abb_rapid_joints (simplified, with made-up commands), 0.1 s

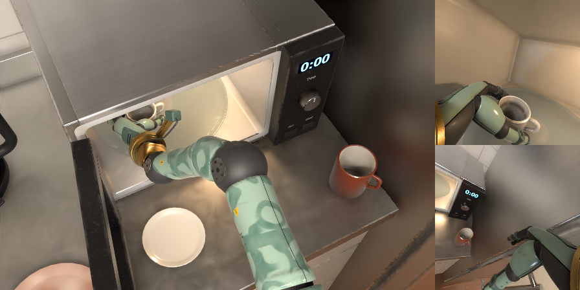R joints 151 6 84 81 114 91 -106, 341 30 339, 0 0 -100, 100 0 0, 81, tips 13 -10 103, 18 89 104, 3 90 105. L joints 106 33 -37 74 -11 34 106, 449 580 57, 83 8 -55, 10 -100 0, 71, tips 13 2 105, 18 -82 106, 4 -81 105. Torso joints 762. Camera -44 255 823, 52 17 -84, 32 -95 0
T_ROB_R: MoveAbsJ [150.9,5.5,84.4,80.8,113.9,90.7,-105.7], v10, fine, tool0;
T_ROB_R: g_MoveTo 80.6;
T_ROB_R: Set_thumb [12.6,-10.3,103.3];
T_ROB_R: Set_index [17.8,89.0,104.3];
T_ROB_R: Set_middle [3.4,89.6,105.3];
T_ROB_L: MoveAbsJ [106.4,32.6,-37.4,74.2,-11.3,33.6,105.6], v10, fine, tool0;
T_ROB_L: g_MoveTo 71.0;
T_ROB_L: Set_thumb [13.1,2.2,104.6];
T_ROB_L: Set_index [17.9,-81.6,105.7];
T_ROB_L: Set_middle [3.5,-81.2,105.3];
Set_torso [762.4];

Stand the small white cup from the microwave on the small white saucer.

T_ROB_R: MoveAbsJ [151.0,5.5,84.5,80.8,113.9,90.8,-105.7], v10, fine, tool0;
T_ROB_L: MoveAbsJ [105.3,32.7,-36.8,72.5,-10.9,32.7,105.6], v80, fine, tool0;
T_ROB_L: g_MoveTo 49.9;
T_ROB_L: Set_thumb [13.1,-8.8,104.6];
T_ROB_L: Set_index [17.9,-70.6,105.7];
T_ROB_L: Set_middle [3.5,-69.2,105.3];
